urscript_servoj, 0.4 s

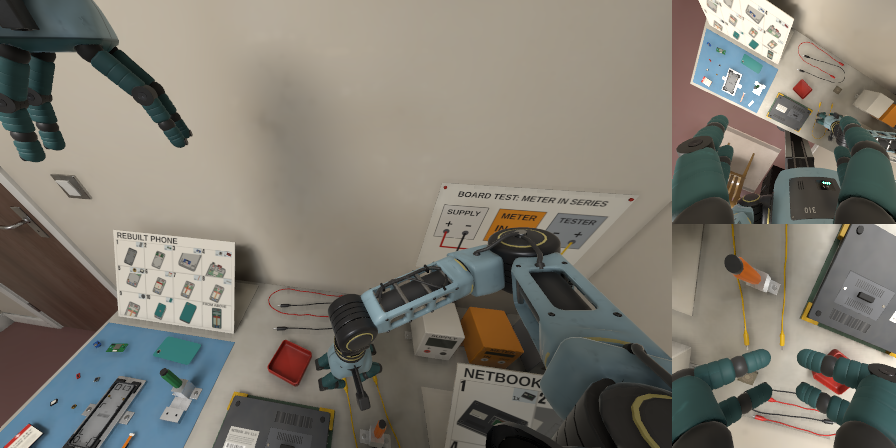R joints 78 46 -105 131 68 -78 4, 306 -119 971, -1 0 -100, 9 100 0, 22, tips 19 -19 109, 19 19 109, -19 19 109, -19 -19 109. L joints 146 8 -123 45 -36 115 -57, 471 122 1464, 0 0 -100, 0 -100 0, 112, tips 19 66 131, 19 -66 131, -19 -66 131, -19 66 131. Torso joints 828. Base. Camera 135 -29 1542, 75 -27 -61, -34 -94 0
servoj([1.3535, 0.8009, -1.8299, 2.2920, 1.1827, -1.3697, 0.0741]) # right
rq_move(205) # right
set_thumb([0.019, -0.019, 0.109]) # right
set_index([0.019, 0.019, 0.109]) # right
set_middle([-0.019, 0.019, 0.109]) # right
set_ring([-0.019, -0.019, 0.109]) # right
servoj([2.5482, 0.1422, -2.1528, 0.7933, -0.6298, 2.0099, -0.9982]) # left
rq_move(0) # left
set_thumb([0.019, 0.066, 0.131]) # left
set_index([0.019, -0.066, 0.131]) # left
set_middle([-0.019, -0.066, 0.131]) # left
set_ring([-0.019, 0.066, 0.131]) # left
set_torso([0.828])
set_base([0.000, 0.000, 0.0000])

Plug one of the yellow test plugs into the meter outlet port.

servoj([1.1870, 0.6890, -1.9140, 2.0572, 1.0087, -1.2387, 0.0861]) # right
servoj([2.5485, 0.1427, -2.1528, 0.7944, -0.6296, 2.0098, -0.9979]) # left
set_base([0.000, 0.000, 0.0002])
